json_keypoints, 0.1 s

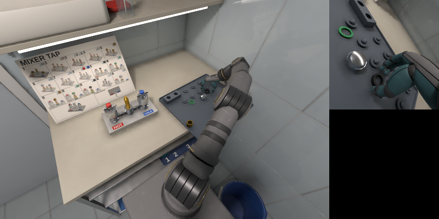R 382 -440 21, 0 0 -100, 93 36 0, 37, tips 12 14 105, 20 65 105, 5 64 105. Base. Head -34 50. Camera 3 114 592, 53 -36 -77, -56 -83 0
{"arm": {"points": [382.7, -439.7, 141.0, 355.6, -449.9, 21.1, 409.2, -429.4, 21.0], "thumb": [12.4, 14.4, 104.6], "index": [20.2, 64.5, 105.2], "middle": [5.1, 64.3, 105.2]}, "base": [0.0, 0.0, 0.000], "head": [-0.600, 0.871]}

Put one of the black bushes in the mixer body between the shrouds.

{"arm": {"points": [382.5, -439.6, 137.5, 355.5, -449.9, 17.5, 409.0, -429.4, 17.4], "thumb": [12.6, 14.9, 104.6], "index": [20.2, 63.8, 105.2], "middle": [5.1, 63.7, 105.1]}, "base": [0.0, 0.1, 0.000], "head": [-0.602, 0.872]}
